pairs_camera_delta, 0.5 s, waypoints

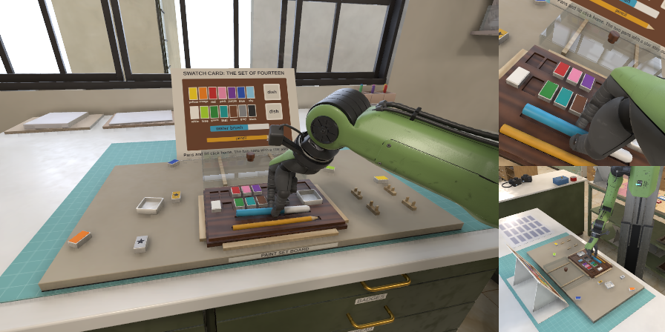R 48 81 482, -20 93 30, -19 -34 92, 2, tips 15 35 124, 16 59 125, 7 45 63, -10 43 56. Camera 337, 1 -90 -44

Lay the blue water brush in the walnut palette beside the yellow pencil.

position x=+0 y=+0 z=+0 grip=+7 thumb thumb_x=+0 thumb_y=-4 thumb_z=+0 index index_x=-1 index_y=+6 index_z=+0 middle middle_x=+0 middle_y=+0 middle_z=+0 ring ring_x=+0 ring_y=+0 ring_z=+0
